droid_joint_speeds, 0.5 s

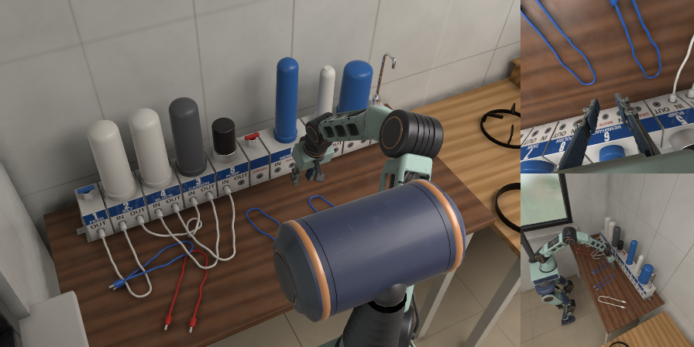R joints 40 44 34 97 -35 31 10, 616 -142 125, 31 0 -95, -1 100 -1, 37. Torso joints 407. Base. Camera -312 387 1298, 62 -26 -74, -40 -92 -1

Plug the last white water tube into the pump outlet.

[-0.01, 0.00, 0.00, 0.00, 0.00, 0.00, 0.01, 0.73, 0.000, 0.002, -0.170, -0.003]
